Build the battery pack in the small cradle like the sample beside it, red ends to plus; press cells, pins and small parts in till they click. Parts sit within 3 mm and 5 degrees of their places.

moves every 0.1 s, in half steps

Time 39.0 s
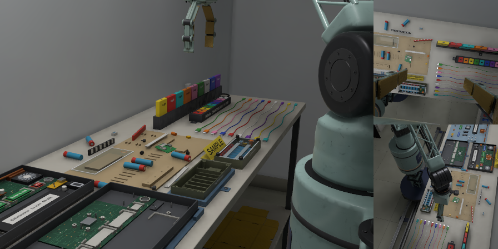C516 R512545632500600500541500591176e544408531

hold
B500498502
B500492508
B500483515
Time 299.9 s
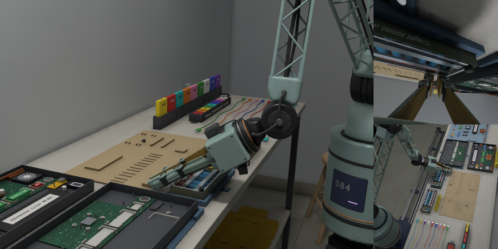C516 R483614506416553513485500401010e573454515

R500486497503504500500
R501472496508508500500
R504474493518516499500
R504486490525524497500
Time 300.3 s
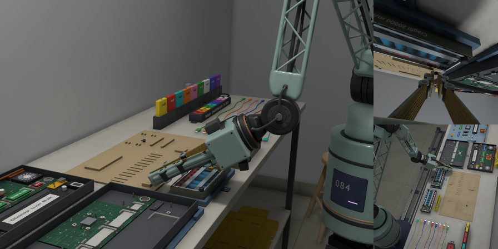C516 R483609506418553521480507402010e577452514

R504492487530528496500
R507496487533530493500
R506496486531530489500
R506496486530532482500
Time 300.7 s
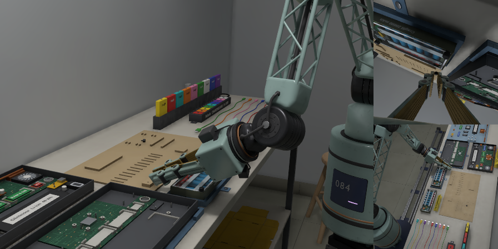C516 R484608503429550549461530413010e579460503

R504496487527532473500
R504496487523532466500
R503494492517532458500
R501492490510530451500
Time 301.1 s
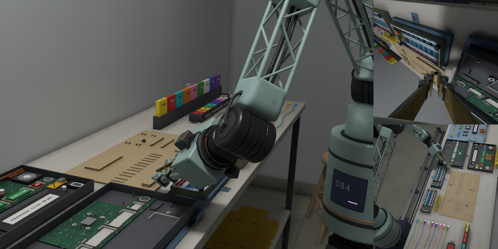C516 R486607500458555572454556431010e572471498

R500492492499526442500
R500492494489524438500
R500490500476518436500
R500490503465512436500
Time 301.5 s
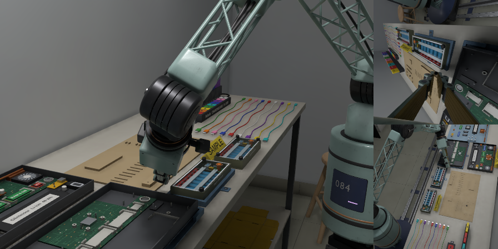C516 R487604498499570572472569433010e558478504

R500490506454508439500
R500492506447504440500
R503492506441498449500
R503494506437494456500
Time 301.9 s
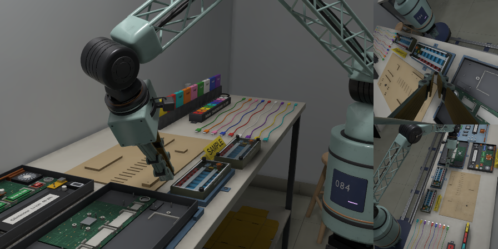C516 R487603498533584543498546411010e545476521

R503494509442494467500
R500498508452496477500
R501504507463498483500
R501510507472498486500
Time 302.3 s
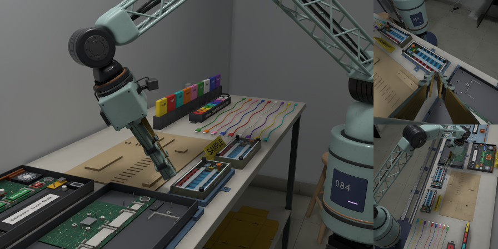C516 R488602499548587513509510401010e539473536

R501514504482498490500
R501514504492498494500
R501512501497500497500
R500510500
